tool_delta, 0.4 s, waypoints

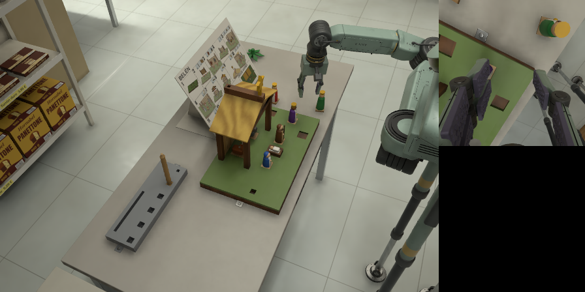R 266 990 1149, -3 100 7, 100 3 2, 50. Base. Camera 1142, -5 74 67, 100 7 0

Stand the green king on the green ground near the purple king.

R543562525496492528500 B500500500
